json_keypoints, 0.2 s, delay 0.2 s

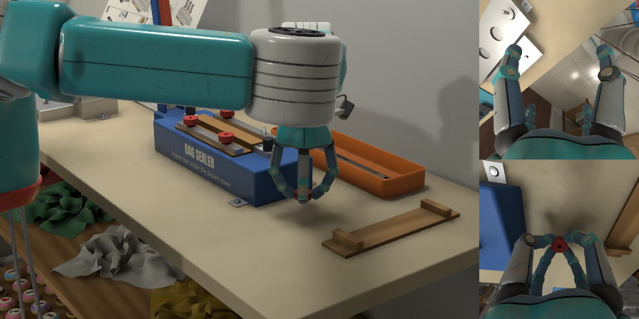R 464 -310 39, -1 1 -100, -69 -73 0, 21, tips 0 -17 123, 18 0 123, 0 17 123, -16 0 123. L 339 336 190, 0 0 -100, 0 -100 0, 126, tips 0 73 123, 73 0 123, 0 -73 123, -73 0 123. Camera -275 -1090 495, 58 73 -35, 78 -63 -2
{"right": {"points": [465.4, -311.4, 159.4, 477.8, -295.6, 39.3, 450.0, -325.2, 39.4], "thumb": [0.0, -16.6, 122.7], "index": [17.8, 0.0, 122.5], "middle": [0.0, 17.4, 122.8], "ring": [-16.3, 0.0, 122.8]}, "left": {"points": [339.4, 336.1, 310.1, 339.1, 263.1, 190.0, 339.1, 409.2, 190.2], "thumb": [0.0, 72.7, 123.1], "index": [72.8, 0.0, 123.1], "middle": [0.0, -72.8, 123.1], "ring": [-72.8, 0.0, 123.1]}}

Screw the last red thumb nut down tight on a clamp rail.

{"right": {"points": [473.1, -292.2, 219.3, 471.1, -279.0, 99.3, 473.4, -304.6, 99.2], "thumb": [0.0, -8.6, 118.6], "index": [5.0, 0.0, 116.6], "middle": [0.0, 4.7, 117.0], "ring": [-3.3, 0.0, 116.7]}, "left": {"points": [339.3, 336.2, 310.1, 339.1, 263.3, 190.0, 339.2, 409.4, 190.1]}}
